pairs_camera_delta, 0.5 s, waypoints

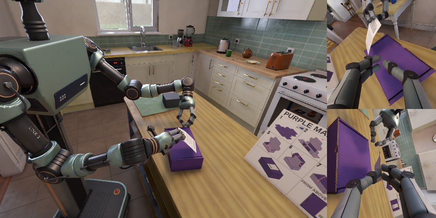R 69 119 658, 69 -5 72, 46 -73 -50, 0, tips 0 -7 145, 12 5 146, -12 5 146. L 112 75 796, -11 91 -39, -84 12 53, 3, tips 0 11 145, 12 -10 147, -12 -10 147. Base. Camera 1473, 3 -85 -52

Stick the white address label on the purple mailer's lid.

R: position x=+14 y=-20 z=+34 rotation rx=+0.3 ry=-13.6 rz=-8.2 grip=+1 thumb thumb_x=+0 thumb_y=+13 thumb_z=-7 index index_x=+0 index_y=-11 index_z=-5 middle middle_x=+0 middle_y=-11 middle_z=-6 | L: position x=+1 y=-1 z=+6 grip=+1 thumb thumb_x=+0 thumb_y=+0 thumb_z=+0 index index_x=+0 index_y=-1 index_z=+0 middle middle_x=+0 middle_y=+0 middle_z=+0 | base forward=+0 left=+0 turn_left=+0.0
